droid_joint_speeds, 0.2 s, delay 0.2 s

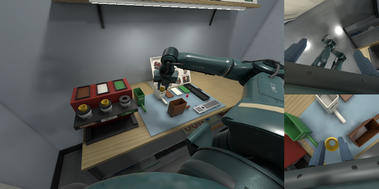R joints 105 80 -98 118 -105 91 78, 424 -409 214, 27 -23 -93, -66 -76 0, 31. L joints 147 78 -116 109 -69 114 -108, 340 400 349, 0 -1 -100, 65 -76 1, 110. Torso joints 389. Base. Head -34 38. Camera 101 -48 529, 65 -44 -62, -56 -83 0

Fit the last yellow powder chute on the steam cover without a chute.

[-0.03, -0.60, 0.18, 0.03, 0.18, 0.06, 0.13, 1.00, 0.00, 0.00, 0.00, 0.00, 0.00, 0.00, 0.00, 0.00, 0.000, 0.000, 0.000, 0.00, 0.00, 0.00]
